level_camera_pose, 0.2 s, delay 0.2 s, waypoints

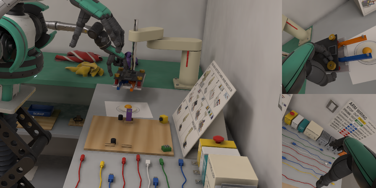R -95 257 1175, 0 100 0, 100 0 -7, 96, tips 15 -12 123, 21 106 124, 4 106 125, -13 107 122, -28 104 102. L -68 580 2078, 0 100 0, -96 0 -30, 33, tips 15 -23 124, 24 -71 126, 6 -71 125, -10 -40 65, -21 -39 59. Base. Camera 713, 2 31 95, 100 -8 0
R476564544500600500600500493096t500500500i500500500m500500500r500500500l500500500 L483645769500600500404500470033t500500500i500500500m500500500r500500500l500500500 B500500500

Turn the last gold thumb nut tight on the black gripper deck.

L483645769499600500463500407033r500500501l500500501
